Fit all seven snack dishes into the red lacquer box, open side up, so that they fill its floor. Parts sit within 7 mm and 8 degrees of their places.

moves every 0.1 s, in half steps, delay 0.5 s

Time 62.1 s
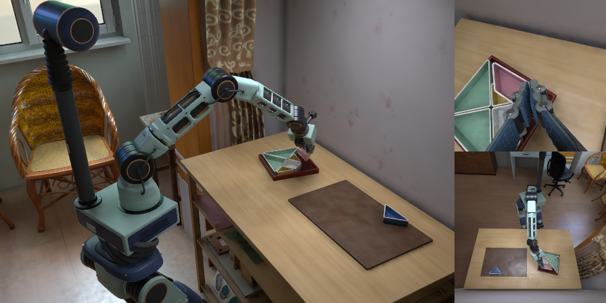C528 R578725673530577557588501453002e492625596

hold
R498508500
R498516498502500502500
R498522498
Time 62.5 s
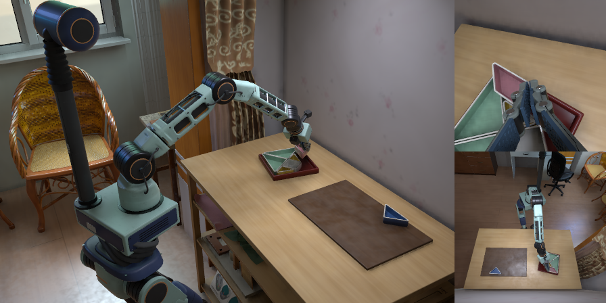C528 R577730686533576555586500449002e491631606

R500526498
R500528500
R500526502
R500524500
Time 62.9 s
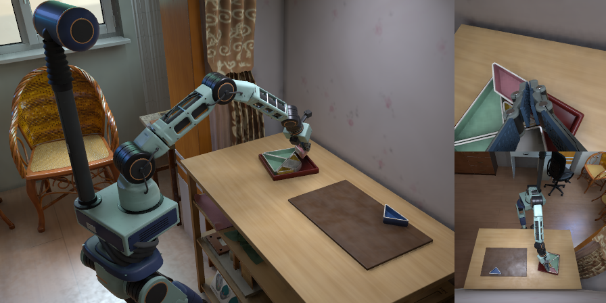C528 R577730686533576556586500449002e491631606

R500518500
R500510498
hold
hold
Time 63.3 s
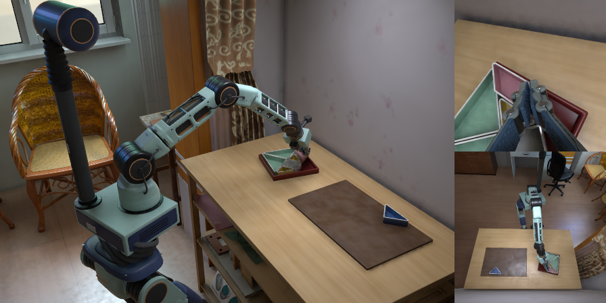C528 R577736685532576556586501449002e493634605

R500506500500500500510
R500506500500500500507
hold
R500498500
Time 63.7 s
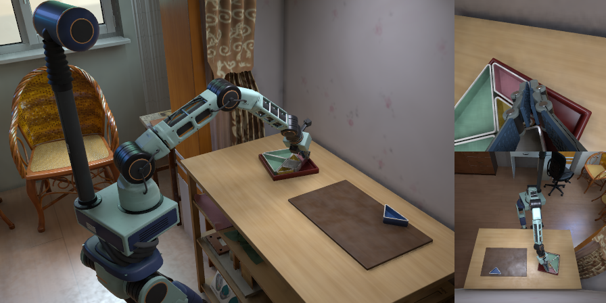C528 R577739685532576556586501449002e494637605

hold
hold
hold
R500472498500502500500
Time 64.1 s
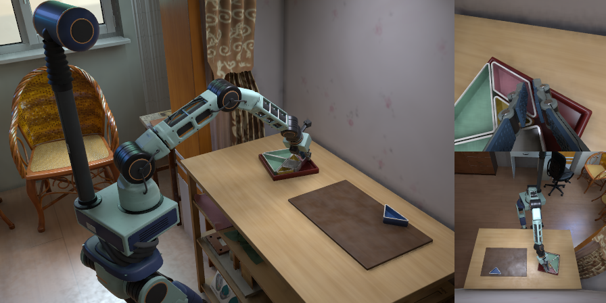C528 R577740685532576556586501449013e495637605

R505442492500504500513
R514430467500514498500
R526440438500526498500
R536460414500532500500
R541480405500534500500
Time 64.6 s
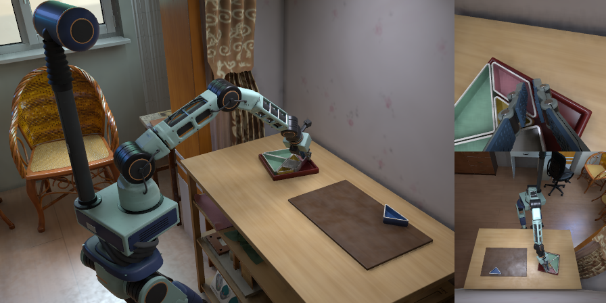C528 R577740685532576556586501449013e495637605

R545496399500536500500
R543502401500534498500
R545504399500536498500
R545506399500536498500
